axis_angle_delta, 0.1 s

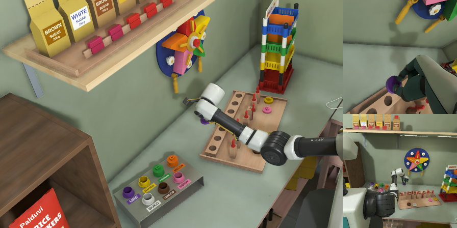R 647 -388 153, 0 0 -100, 60 -80 0, 2, tips 16 35 124, 16 58 125, 7 45 63, -10 42 56, -22 42 51. Base. Camera 81 737 1250, 42 -64 -65, -88 -47 -10

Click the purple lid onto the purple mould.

position: 0.1 0.1 0.0; rotation: -0.71 0.70 -0.03 0.2; gripper: 0.0; thumb: 0.2 1.2 -0.4; index: 0.2 -1.2 -0.4; middle: 0.0 0.0 0.0; ring: 0.0 0.0 0.1; little: 0.0 0.0 0.0
base: 0.5 0.8 5.1
